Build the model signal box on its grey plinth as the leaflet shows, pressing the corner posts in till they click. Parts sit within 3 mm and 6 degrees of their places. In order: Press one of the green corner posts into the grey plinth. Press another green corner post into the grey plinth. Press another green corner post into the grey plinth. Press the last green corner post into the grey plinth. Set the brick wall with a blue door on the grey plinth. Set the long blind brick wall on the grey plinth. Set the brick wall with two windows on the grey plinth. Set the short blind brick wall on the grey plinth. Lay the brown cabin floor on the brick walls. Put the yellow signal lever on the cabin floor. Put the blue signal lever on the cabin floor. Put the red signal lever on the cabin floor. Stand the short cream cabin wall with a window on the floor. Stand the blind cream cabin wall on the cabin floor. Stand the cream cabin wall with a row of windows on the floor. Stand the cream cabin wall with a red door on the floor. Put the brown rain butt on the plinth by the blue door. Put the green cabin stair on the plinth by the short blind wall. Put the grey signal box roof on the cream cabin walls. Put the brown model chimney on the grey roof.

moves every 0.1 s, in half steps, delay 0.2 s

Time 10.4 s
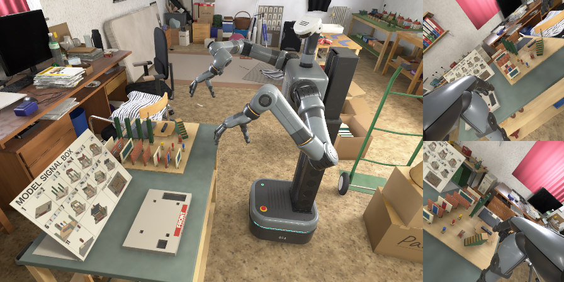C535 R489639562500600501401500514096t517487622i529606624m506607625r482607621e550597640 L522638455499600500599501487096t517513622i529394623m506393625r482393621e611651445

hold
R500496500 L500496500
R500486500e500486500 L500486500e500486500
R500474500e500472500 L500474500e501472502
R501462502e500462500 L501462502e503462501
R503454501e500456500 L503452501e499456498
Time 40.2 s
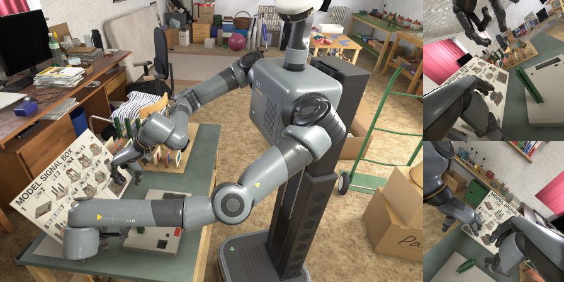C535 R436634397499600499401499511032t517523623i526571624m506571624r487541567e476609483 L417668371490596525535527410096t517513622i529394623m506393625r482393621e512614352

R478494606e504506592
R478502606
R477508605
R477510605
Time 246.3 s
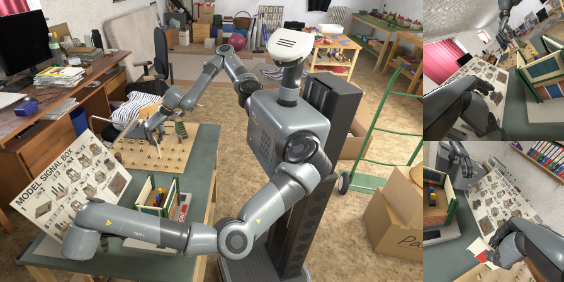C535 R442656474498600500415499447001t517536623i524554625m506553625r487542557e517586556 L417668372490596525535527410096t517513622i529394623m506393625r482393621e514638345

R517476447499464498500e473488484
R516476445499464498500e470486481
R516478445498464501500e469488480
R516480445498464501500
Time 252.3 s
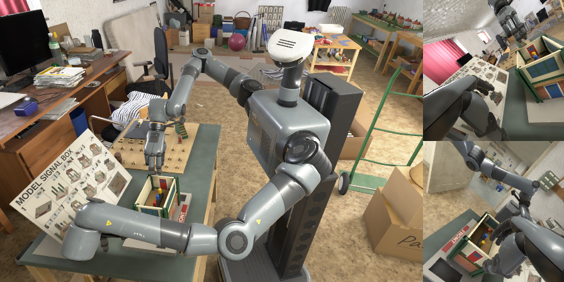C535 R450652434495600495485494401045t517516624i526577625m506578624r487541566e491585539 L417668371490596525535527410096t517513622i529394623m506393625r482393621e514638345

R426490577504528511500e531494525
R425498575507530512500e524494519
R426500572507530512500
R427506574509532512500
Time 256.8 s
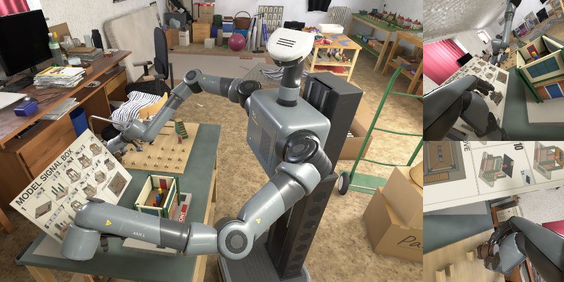C535 R385692499481588544408500460026t517524624i525566625m506566624r487541564e482608534 L417668372490596525535527410096t517513622i529394623m506393625r482393621e514637345

Rr500500497
hold
R500496500t501514497m500494498r500501497
R500474500
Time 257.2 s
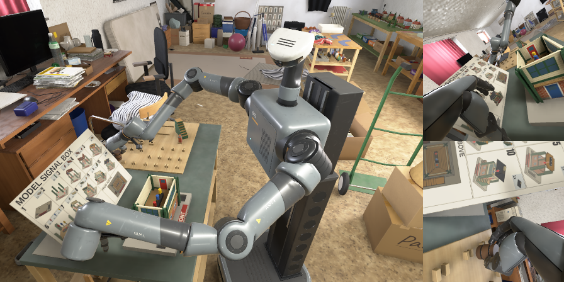C535 R385690499481588544408500460025t516524624i525566625m506566624r487541560e483607534 L417668372490596525535527410096t517513622i529394623m506393625r482393621e514637345

R502448499i499492498
R506422493r500501499
R511404490t502515497e515448512
R517398483t502516496i499491497m500493497r500501499
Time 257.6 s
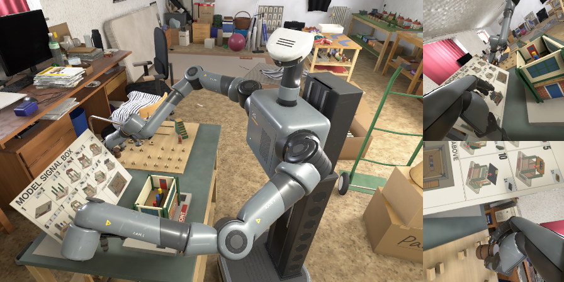C535 R385682499481588544408500460025t516524624i525566625m506566624r487542557e484602536 L417668372490596525535527410096t517513622i529394623m506393625r482393621e514637345

R525400476499502498500
R532404467499504498500
R540410458m500493498
R546418451501504497500
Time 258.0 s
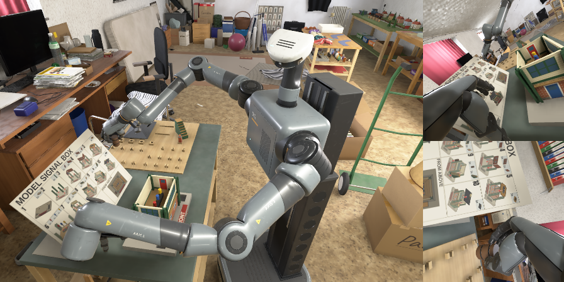C535 R389661494482588543408500461025t516524624i525565624m506566624r486543556e489592539 L417668371490596525535527410096t517513622i529394623m506393625r482393621e514638345

R550424445499506498500e504466492
R555434437499508498500e500468487
R558442432e493474481
R559452425502506499500e487480477
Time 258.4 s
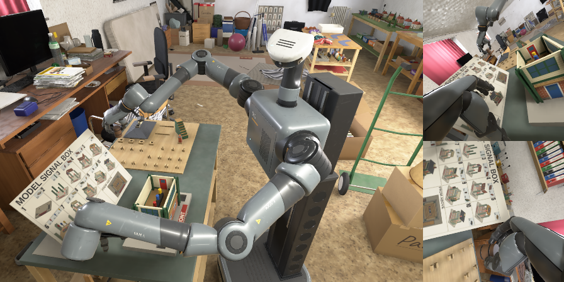C535 R400643484483588544407500464025t516524624i525565624m506566624r486543556e490585538 L417668372490596525535527410096t517513622i529394623m506393625r482393621e514638345

R563458421499508498500e483480470
R562466419499506498500e480480463
R561472418499506498500e475480456
R562478415499508498500e472482448
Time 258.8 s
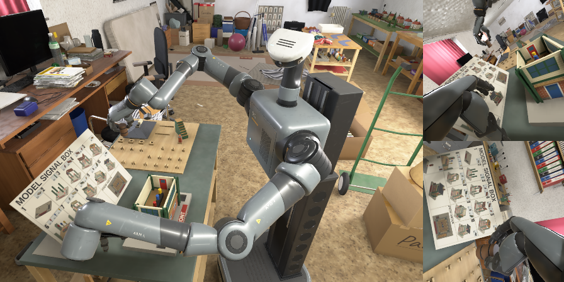C535 R413633467486589544405500469025t516524624i525565624m506566624r486543556e487581532 L417668372490596525535527410096t517513622i529394623m506393625r482393621e514638345

R562484413499508498500e471482440
R561492411500506500500e471484434
R559496412500506500500e472486429
R557502411499506498500e473490422
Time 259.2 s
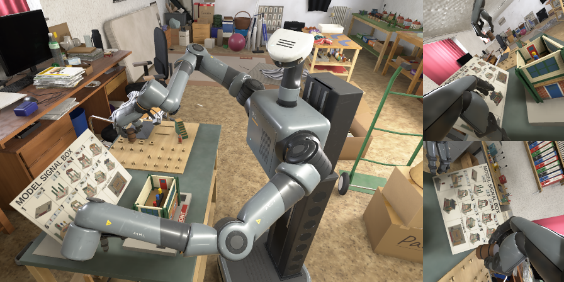C535 R427629449489589544403501474025t516524624i525565624m506566624r486543556e481577519 L417668372490596525535527410096t517513622i529394623m506393625r482393621e514638345

R554506410499506498500e476494417
R552512410499506498500e480498411
R551516408499506498500e486500409
R549520409498506501500e491506405
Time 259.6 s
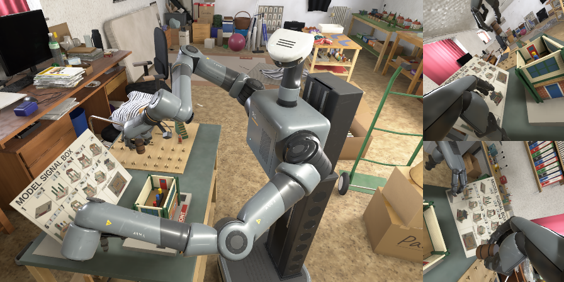C535 R439629429491589545402501479025t516524624i525565624m506566624r486543556e476576501 L417668372490596525535527410096t517513622i529394623m506393625r482393621e514638345

R546526411498504501500e495510406
R542530412499504498500e507500404
R539532415499504498500e518492406
R531530433498504501500e517502425
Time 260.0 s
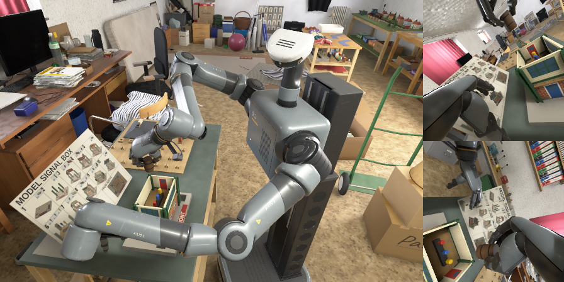C535 R450635409493589545401501483025t516524624i525565624m506566624r486543556e475576480 L417668371490596525535527410096t517513622i529394623m506393625r482393621e514638345

R519522454e510510452
R507512478
hold
R501500502
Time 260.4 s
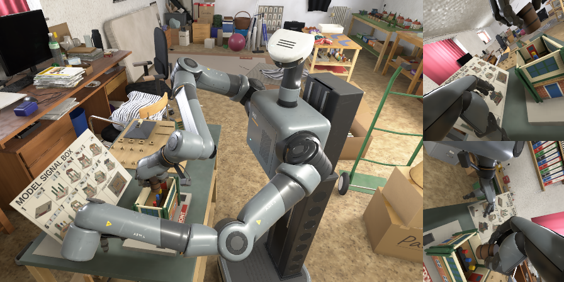C535 R455640396494589545401501485025t516524624i525565624m506566624r486543556e478577468 L417668371490596525535527410096t517513622i529394623m506393625r482393621e514638345

hold
hold
hold
R505504483 L508498486
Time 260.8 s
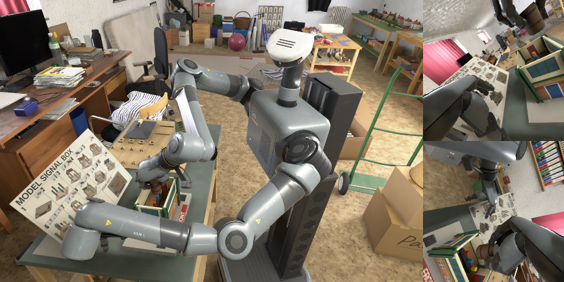C535 R455640396494590544401501485025t516524624i525565624m506566624r486543556e478577468 L417668372490596525535527410096t517513622i529394623m506393625r482393621e514638345

R509512462500502500500 L518496468
R517534442 L529494447
R521558430 L535492434
R519574435500502500500 L536492431
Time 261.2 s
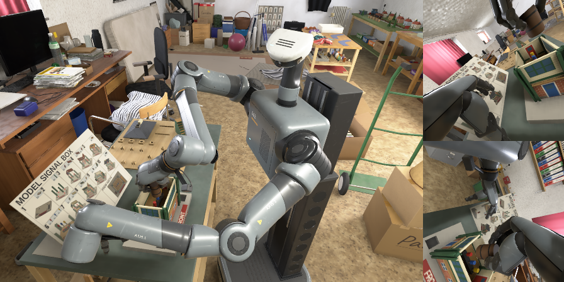C535 R457642390495590544401501486025t516524624i525565624m506566624r486543556e480581460 L420667367490596525535527410096t517513622i529394623m506393625r482393621e517638341

R515578449e523546442 L534492436
R507574472e515540465 L528494454
R501568491e506534481 L519494470
R496572506 L508498486
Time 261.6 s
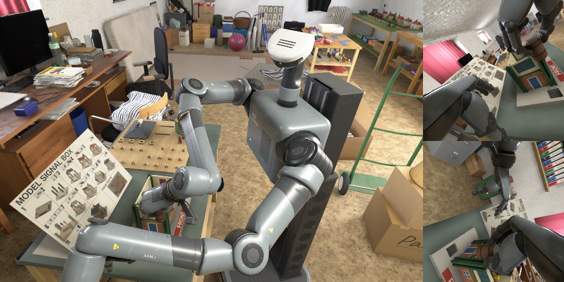C535 R460658377496589545401502487025t516524624i525565624m506566624r486543556e485591447 L427666352489596525536527411096t517513622i529394623m506393625r482393621e523638335

R492578512 L501500497
R490580512
R492578512
R495566510
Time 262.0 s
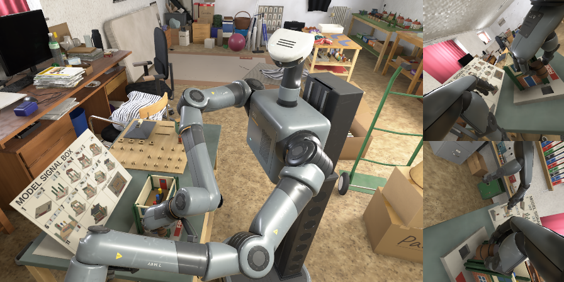C535 R459675378495589545401501487025t516524624i525565624m506566624r486543556e484600446 L429665350490596525535527410096t517513622i529394623m506393625r482393621e524638334

R496548508
R498524505e499506498
R499506503
hold
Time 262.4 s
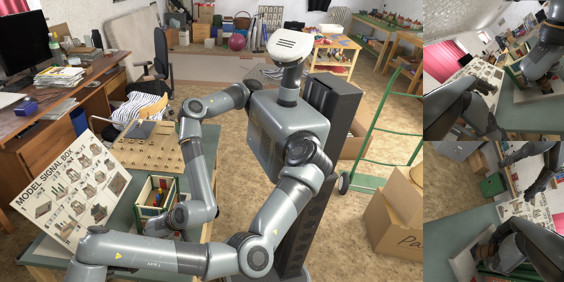C535 R458688380495589545401502487025t516524624i525565624m506566624r486543556e484606446 L429665350490596525535527410096t517513622i529394623m506393625r482393621e524638334

hold
R499486503498500501500
R498476505
R498482505497500499500
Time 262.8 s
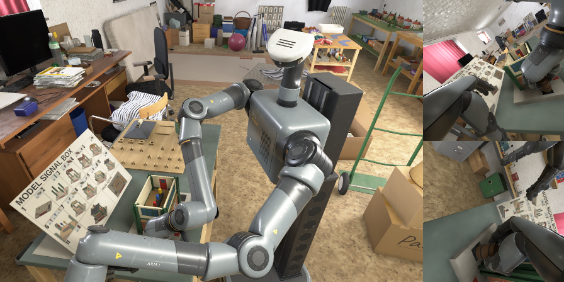C535 R458688381495590544401501487025t516524624i525565624m506566624r486543556e484604446 L429665350490596525535527410096t517513622i529394623m506393625r482393621e524638334

R499496503
hold
hold
R500500500
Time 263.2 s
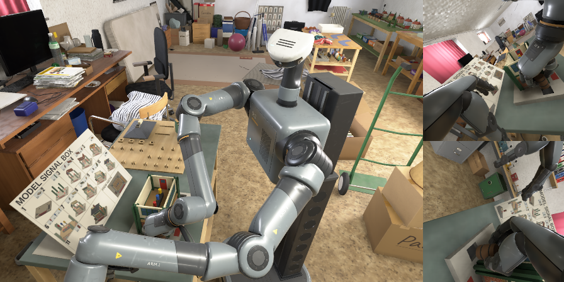C535 R457685381496590543401501487025t516524624i525565624m506566624r486543556e483603448 L429665350490596525535527410096t517513622i529394623m506393625r482393621e524638334

hold
hold
R498502501
R498504501501502502500
R501506502
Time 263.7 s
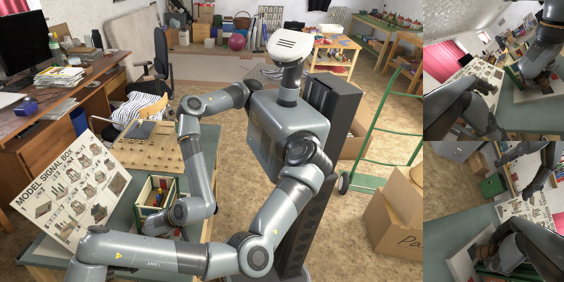C535 R457685381496590543401501487025t516524624i525565624m506566624r486543556e483603448 L429665350490596525535527410096t517513622i529394623m506393625r482393621e524638334

R501510502
R500512500
R500514500
R500516500
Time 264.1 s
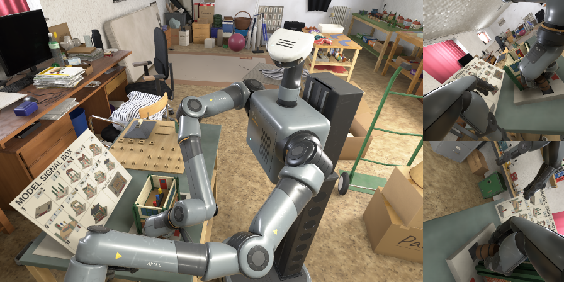C535 R457688381495590543401501488025t516524624i525565624m506566624r486543556e483605447 L429665350490596525535527410096t517513622i529394623m506393625r482393621e524638334

R500516500
R500510500
hold
hold
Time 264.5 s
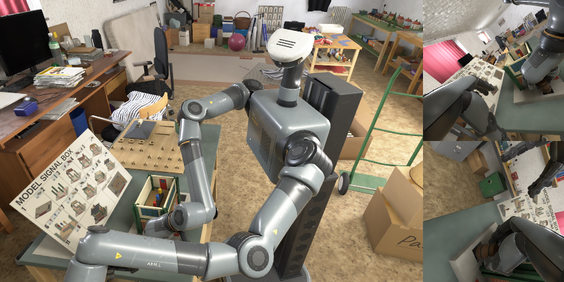C535 R457691381495590543401501488025t516524624i525565624m506566624r486543556e484607446 L429665350490596525535527410096t517513622i529394623m506393625r482393621e524638334

Rt502512497i499493498m500494498
Rt501504499i500498499m500498499
Rt500499500i500501500m500501500
Ri500501500m500502500
Rt500499500i500502500m500502500
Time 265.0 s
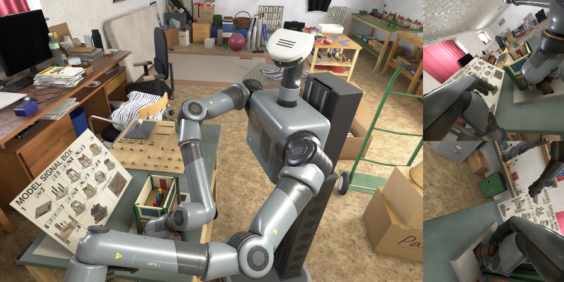C535 R457691381495590543401501488027t517523624i525566624m506566624r486543556e484607446 L429665350490596525535527410096t517513622i529394623m506393625r482393621e524638334

Rt500498500i500502500m500502500
Rt500495500i501507500m500506500r500499502
Rm500507500r500499505
Rt500498500r500497506
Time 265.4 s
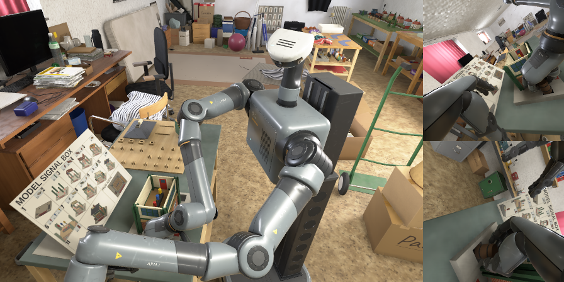C535 R457691381495590543401501488033t516520624i526570625m506570624r486542557e484607446 L429665350490596525535527410096t517513622i529394623m506393625r482393621e524638334

Ri500502500r500498506
Rr500499505
Rr500500504
hold
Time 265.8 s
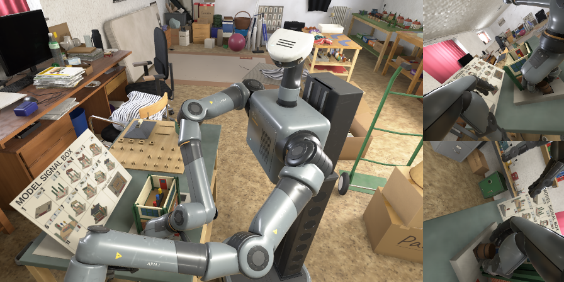C535 R457691381495590543401501488040t516518624i526575625m506575624r487540564e484607446 L429665350490596525535527410096t517513622i529394623m506393625r482393621e524638334

hold
R501496502 L500496500
R501488502e502484499 L500486500e500486500
R500476500e501472497 L500474500e500474500
R502464499e502464499 L501464502e500464500
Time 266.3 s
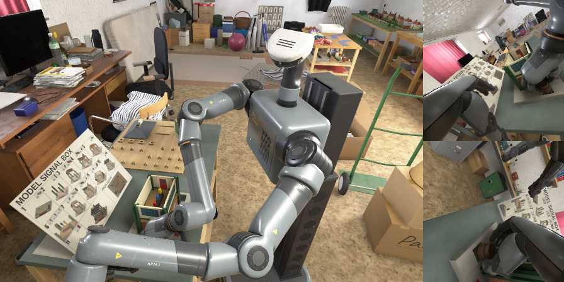C535 R457690382495590543401501488040t516518624i526575625m506575624r487540566e483605447 L429665350490596525535527410096t517513622i529394623m506393625r482393621e524637334

R502454499e498456501 L503456501e499458498
R500448500e499452503 L500448500e499454498
R500454500e499456503 L500452500e499458498
R500460500e498460501 L500460500e500462500
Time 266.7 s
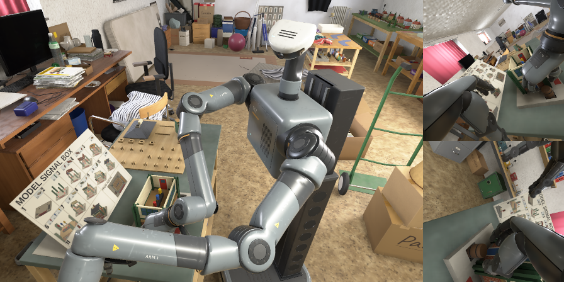C535 R457681381495590543401501488040t516518624i526575625m506575624r487540566e484596447 L429656350490596525535527410096t517513622i529394623m506393625r482393621e524628334

R498464501e500462500 L500464500e500464500
R500464500e500464500 L500466500e500464500
R501462502e498464501 L502462499e500464500
R501464502e498464501 L503462501e500462500
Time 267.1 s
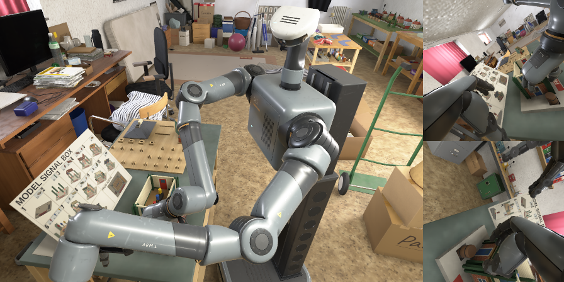C535 R457672381495590543401501488040t516518624i526575625m506575624r487540566e484588447 L429647350490596525535527410096t517513622i529394623m506393625r482393621e524620334

R500460500e500460500 L501460502e500460500
R500458500e500460500 L500460500e500460500
R500460500e500460500 L500462500e500460500
R500462500e500460500 L500460500e500460500
